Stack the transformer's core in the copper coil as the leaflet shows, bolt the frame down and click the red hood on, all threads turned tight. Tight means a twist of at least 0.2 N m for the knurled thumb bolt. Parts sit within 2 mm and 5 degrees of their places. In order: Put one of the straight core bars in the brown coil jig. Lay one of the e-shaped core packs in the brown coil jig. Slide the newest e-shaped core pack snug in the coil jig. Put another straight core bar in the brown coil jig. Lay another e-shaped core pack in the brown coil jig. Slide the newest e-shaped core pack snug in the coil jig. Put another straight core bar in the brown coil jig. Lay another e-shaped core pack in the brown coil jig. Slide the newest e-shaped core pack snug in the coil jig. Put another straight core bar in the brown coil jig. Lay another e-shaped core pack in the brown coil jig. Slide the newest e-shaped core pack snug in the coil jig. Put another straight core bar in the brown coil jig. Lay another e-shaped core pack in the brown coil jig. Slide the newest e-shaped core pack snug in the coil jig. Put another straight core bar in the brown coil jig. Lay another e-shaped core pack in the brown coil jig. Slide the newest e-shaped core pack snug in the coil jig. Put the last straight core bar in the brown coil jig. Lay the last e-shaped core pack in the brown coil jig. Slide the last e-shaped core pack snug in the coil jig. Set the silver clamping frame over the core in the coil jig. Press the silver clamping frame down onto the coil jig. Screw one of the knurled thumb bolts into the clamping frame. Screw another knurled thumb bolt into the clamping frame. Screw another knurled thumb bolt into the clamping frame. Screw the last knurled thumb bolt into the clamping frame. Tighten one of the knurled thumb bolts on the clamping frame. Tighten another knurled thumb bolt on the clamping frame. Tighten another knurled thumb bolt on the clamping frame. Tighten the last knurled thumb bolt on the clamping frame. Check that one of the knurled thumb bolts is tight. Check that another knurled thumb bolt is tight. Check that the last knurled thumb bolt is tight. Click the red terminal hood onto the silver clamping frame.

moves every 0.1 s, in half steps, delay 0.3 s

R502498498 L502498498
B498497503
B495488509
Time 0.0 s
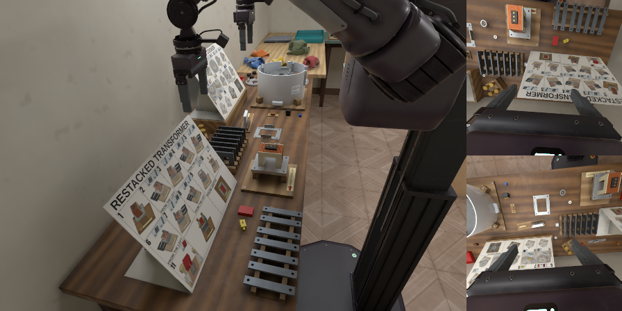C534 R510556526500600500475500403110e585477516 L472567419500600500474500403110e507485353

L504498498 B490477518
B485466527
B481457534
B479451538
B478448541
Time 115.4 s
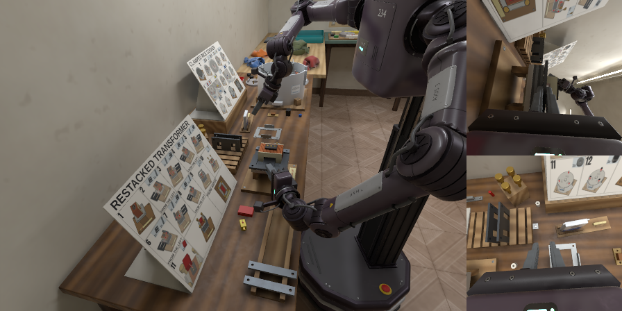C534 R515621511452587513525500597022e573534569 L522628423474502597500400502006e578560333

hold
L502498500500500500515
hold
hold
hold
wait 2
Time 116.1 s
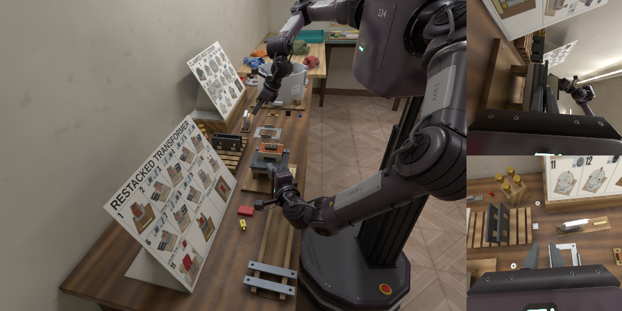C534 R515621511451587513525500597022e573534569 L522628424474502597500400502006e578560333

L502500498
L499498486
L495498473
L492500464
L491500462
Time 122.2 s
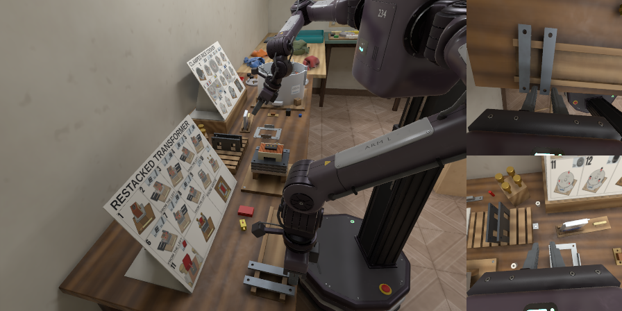C534 R515621511451587513525500597022e573534569 L530649341500600500527500596028e584532322

hold
hold
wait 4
L505468527
L508438554
L510438579
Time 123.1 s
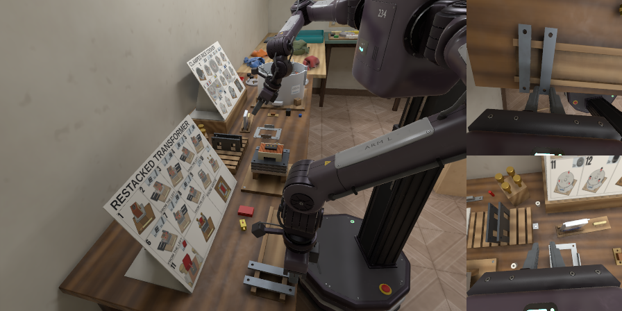C534 R515621511452587513525500597022e573534569 L530649341500600500527500596019e584532322

L513456598500498500500
L513466606
L513468606
L513468604
L513468604
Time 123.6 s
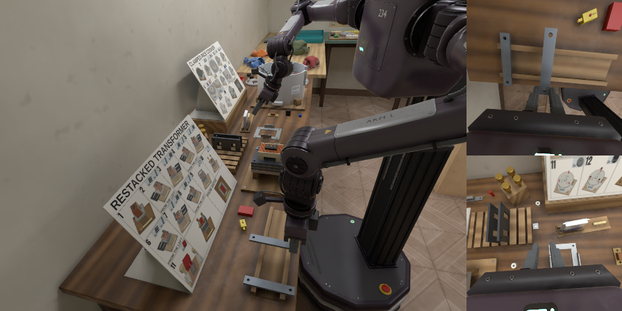C534 R515620511451587513525500597022e573534569 L531638357499600500526500597019e584529322

L515468604500498500500
L513468604
L513468604e428492558
L513466604
Re498500500 L513466604e429480576
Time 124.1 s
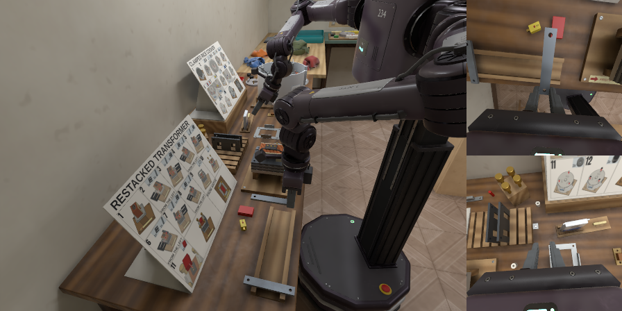C534 R515621511452587513525500597022e573534569 L534629386500600500525500597019e569529329

L512474602e434474581
L506500580e447492576
L498522555
L497520528502498500500
hold
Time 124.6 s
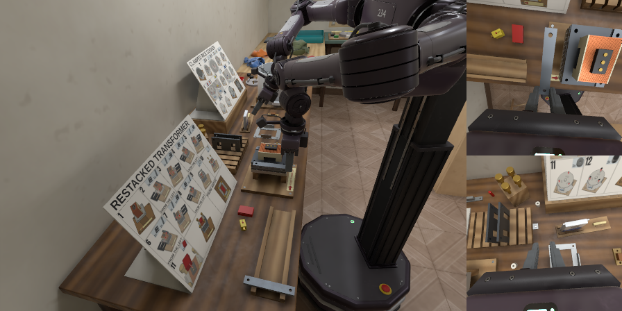C534 R515621511451587513525500597022e573534569 L537621415500600500525500597019e550525348

hold
L503498496
hold
hold
L502500498
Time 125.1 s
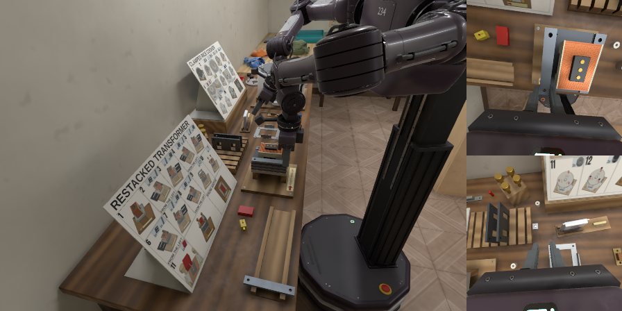C534 R515621511452587512525500597022e573533569 L536625423500600500524500597019e545527356

L503500496
L503500496
hold
hold
L501502506
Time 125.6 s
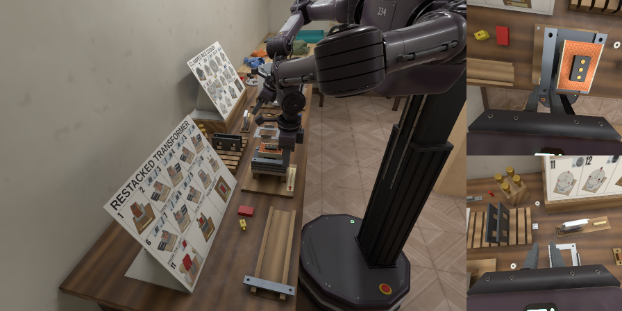C534 R515621511452587512525500597022e573533569 L536625423500600500524500597019e546527356

L499506514
L500506512
L501504506
L502504502
L502504500
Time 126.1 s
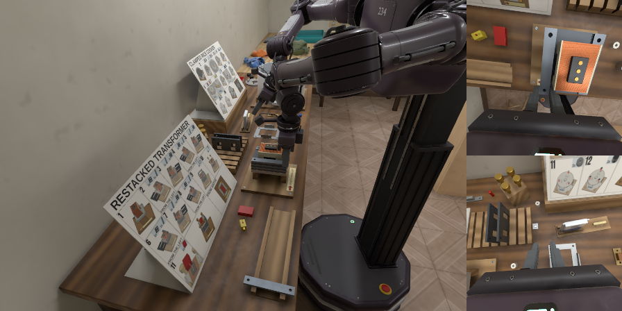C534 R515621511452587512525500597022e573533569 L536626424500600500524500597019e545528357

hold
hold
L502500498500502500510
L502500498500502500509
hold
hold
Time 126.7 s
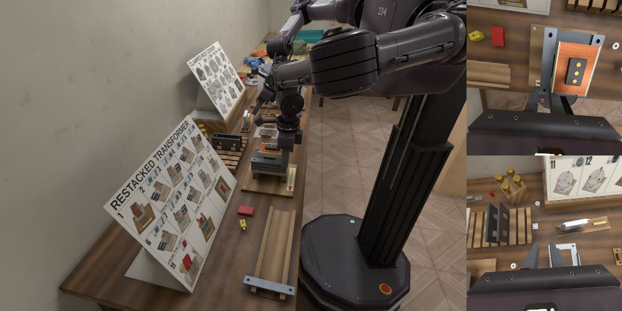C534 R515621511451587512525500597022e573533569 L536627425500600500524500597019e544529358

L502500498
hold
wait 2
R467496468500500500503 L518472493
R432492437 L532450483
R418490424 L523458451e524450460
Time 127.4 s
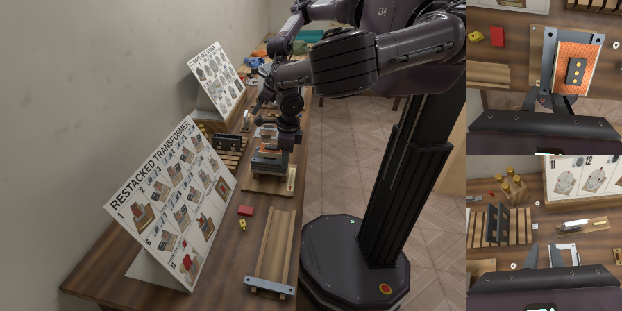C534 R515621511452587512525500597022e573533569 L536627425500600500525500597028e544529358

R420490424 L507480418e539454440
R422490425 L496500402
R427496430 L489514396
R450524452 L485518394e571520425
R476546477e480522466 L483518393e572516430
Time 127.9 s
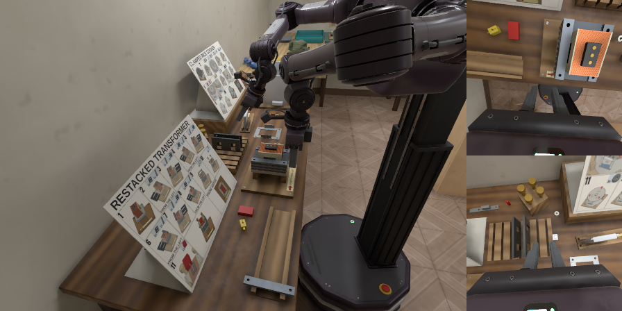C534 R496619495452587512525500597022e555535555 L540619413500600500525500597028e550520349

R493536495 L485518396
L484516397
L485518396498502500500
L483518395
L483520395
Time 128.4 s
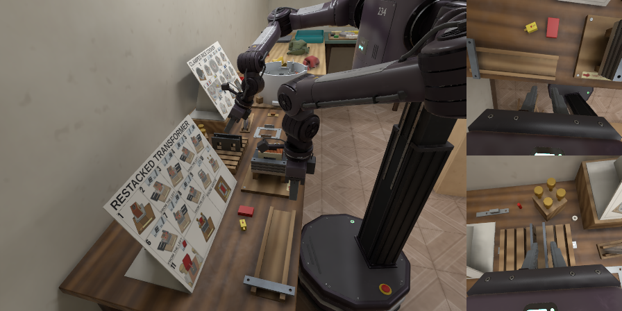C534 R486626485452587513525500597025e546538542 L535625383500600501525499597028e570523329

L482518397
L482516397
L482516397500502502500
L482518397
L485516404
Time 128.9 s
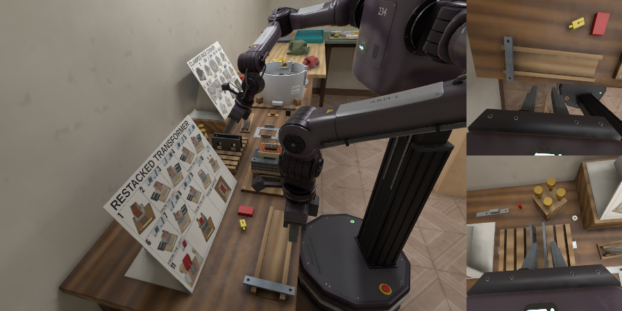C534 R487626485452587513525500597025e546538542 L530630354500600500526500597028e586526321

L490508441
L497500483
hold
hold
hold
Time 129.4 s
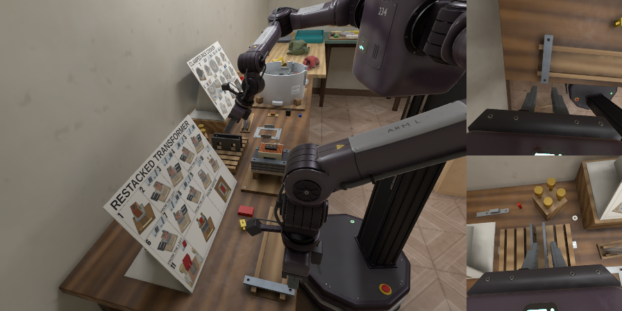C534 R487626485452587513525500597025e546538542 L527635331500600501527499596028e590527320

L502498500
R502498500 L502498502
hold
hold
hold
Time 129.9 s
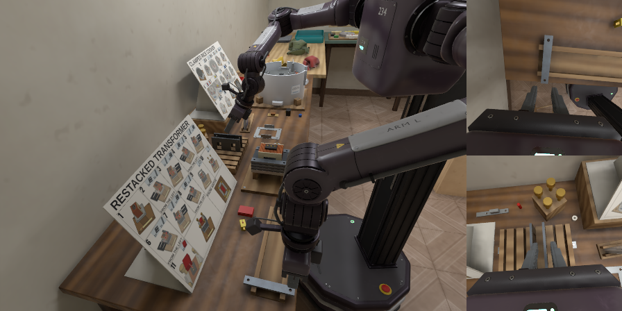C534 R487626485452587513525500597025e546538542 L527634331500600500527500596028e590527320

R502514502
R502532502
R504540503
R504536503
R502526502
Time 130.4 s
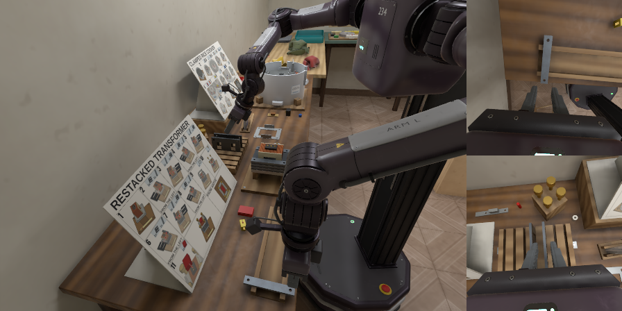C534 R487628485452587513525500597025e546539542 L527634332500600500527500596028e590527320

R502514500
hold
hold
hold
R502498502500500500475
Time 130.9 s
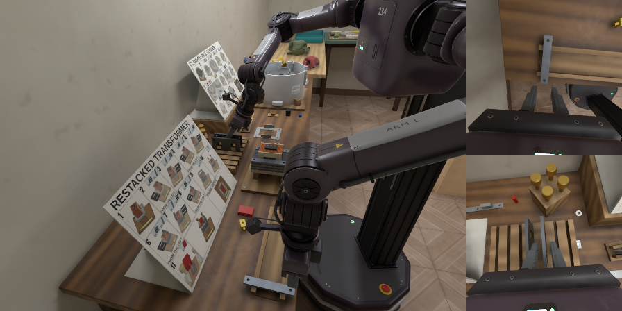C534 R487636485452587513525500597025e546543541 L527634332500600500527500596028e590527320

hold
hold
hold
hold
hold
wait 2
